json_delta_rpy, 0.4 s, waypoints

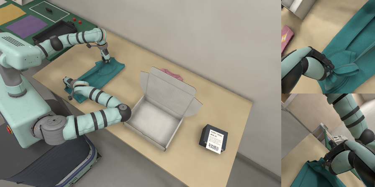R 320 97 859, -3 45 -89, -4 89 45, 0, tips 13 36 102, 18 46 105, 4 46 104. L 604 77 896, -2 43 -90, -8 90 43, 0, tips 10 -40 101, 18 -45 104, 2 -47 104. Base. Camera 160 -648 1745, 42 35 -84, 69 -72 5

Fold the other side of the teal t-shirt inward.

{"right": {"position": {"x": 1.5, "y": -9.1, "z": -13.1}, "rotation": {"roll": 6.1, "pitch": 0.2, "yaw": 0.0}, "thumb": {"thumb_x": 3.2, "thumb_y": 24.8, "thumb_z": -14.1}, "index": {"index_x": -1.6, "index_y": -21.1, "index_z": -11.0}, "middle": {"middle_x": 0.1, "middle_y": -7.8, "middle_z": -4.5}}, "left": {"position": {"x": 1.9, "y": -23.0, "z": -24.1}, "rotation": {"roll": 5.5, "pitch": 0.4, "yaw": -1.9}, "thumb": {"thumb_x": 6.3, "thumb_y": -22.0, "thumb_z": -13.0}, "index": {"index_x": -2.0, "index_y": 18.7, "index_z": -10.0}, "middle": {"middle_x": 1.3, "middle_y": 9.0, "middle_z": -4.4}}}
